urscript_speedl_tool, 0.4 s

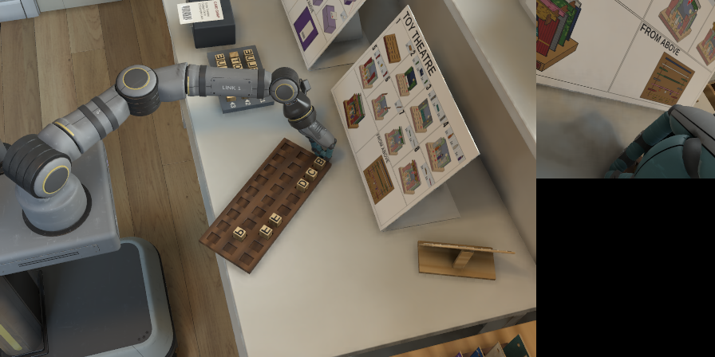R 162 1240 872, 0 100 0, 82 0 -57, 0, tips 14 33 103, 14 43 104, 5 36 61. Base. Camera 1255, 3 84 54, 100 -3 0

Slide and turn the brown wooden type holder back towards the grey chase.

speedl(in_tool([-0.075, 0.060, 0.001, 0.00, 0.00, 0.25]), a=5)
rq_move(255)
set_thumb([0.001, 0.003, 0.000])
set_index([0.001, -0.005, 0.000])
set_middle([0.000, 0.000, -0.004])
set_base([0.000, 0.000, 0.000])
